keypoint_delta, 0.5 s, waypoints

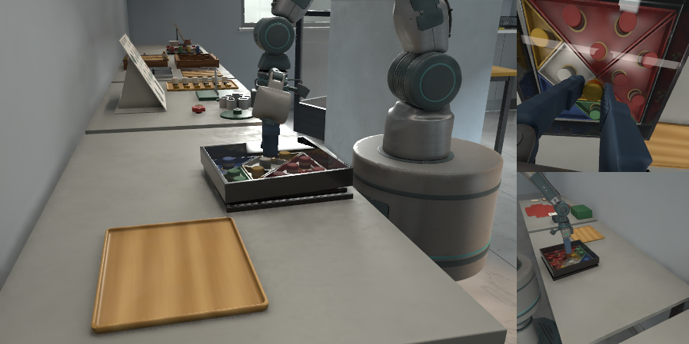R 26 311 1026, -2 100 -1, 7 -1 -100, 31. Base. Camera 394, 0 33 94, 100 0 0

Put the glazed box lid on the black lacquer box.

R500514500501501490500501509 B500500500
